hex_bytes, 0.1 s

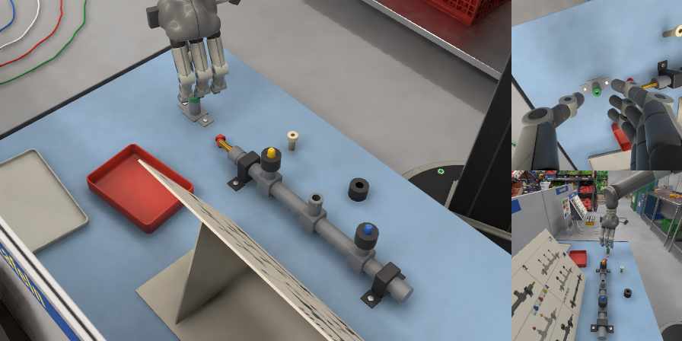R -92 778 889, 4 100 -7, 41 -8 -91, 44, tips 0 -35 176, 30 33 178, 0 33 178, -30 33 178. Camera 865, 2 76 65, 100 -3 0

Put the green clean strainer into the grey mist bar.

7F8801873800800800D6C8008338008007CD8008007DA8008007CD800
